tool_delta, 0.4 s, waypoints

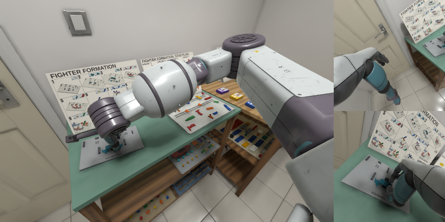R -213 426 346, 0 100 -2, -40 1 92, 2, tips 24 42 133, 27 74 135, 9 55 79. L -489 206 24, 0 100 0, 55 0 -83, 119, tips 22 14 152, 30 -130 154, 6 -130 154. Base. Head -34 36. Camera 450, 0 58 81, 100 0 0

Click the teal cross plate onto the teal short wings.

R498499510494502497498t501503499i501496498m500500500 L501499500 B500500500 E501500
